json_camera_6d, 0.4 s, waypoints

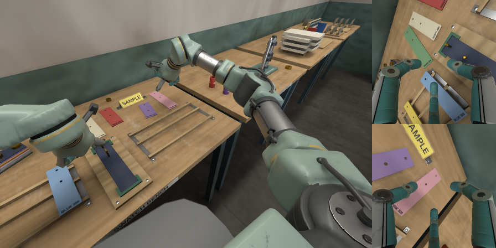R -113 -198 757, -43 26 86, 37 -82 44, 72, tips 0 -44 147, 38 22 147, -38 22 147. L -318 65 477, -40 27 88, 91 1 41, 58, tips 0 38 147, 32 -18 147, -32 -18 147. Base. Camera 464, 0 -74 -67
{"right": {"position": [-0.113, -0.198, 0.757], "rotation": [-0.822, -0.510, -0.253, 0.373, -0.818, 0.437], "gripper": 0.072, "thumb": [0.000, -0.044, 0.147], "index": [0.038, 0.022, 0.147], "middle": [-0.038, 0.022, 0.147]}, "left": {"position": [-0.318, 0.065, 0.477], "rotation": [-0.108, -0.962, 0.249, 0.910, 0.005, 0.415], "gripper": 0.058, "thumb": [0.000, 0.038, 0.147], "index": [0.032, -0.018, 0.147], "middle": [-0.032, -0.018, 0.147]}, "base": [0.000, 0.000, 0.000]}

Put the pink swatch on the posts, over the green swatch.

{"right": {"position": [-0.113, -0.170, 0.782], "rotation": [-0.805, -0.522, -0.284, 0.388, -0.824, 0.413], "gripper": 0.072, "thumb": [0.000, -0.045, 0.147], "index": [0.038, 0.022, 0.147], "middle": [-0.038, 0.022, 0.147]}, "left": {"position": [-0.445, 0.019, 0.573], "rotation": [0.109, -0.960, 0.257, 0.944, 0.181, 0.275], "gripper": 0.072, "thumb": [0.000, 0.044, 0.147], "index": [0.038, -0.021, 0.147], "middle": [-0.037, -0.021, 0.147]}, "base": [0.000, 0.000, 0.000]}
